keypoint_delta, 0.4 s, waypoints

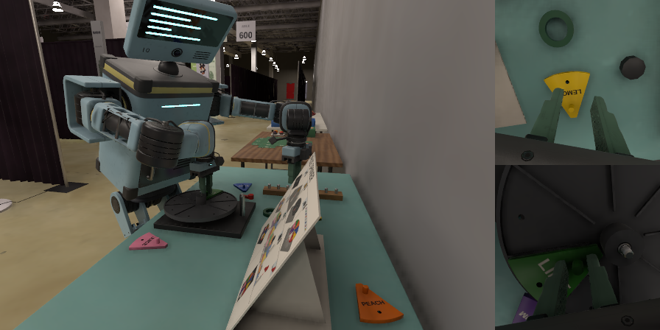R -153 358 923, 0 100 0, -53 0 -85, 22. L 164 299 893, -1 100 0, 59 1 81, 32. Base. Camera 433, 0 27 96, 100 0 0

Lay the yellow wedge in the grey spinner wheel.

R498437484504500509494500492 L557567462492500505510500495
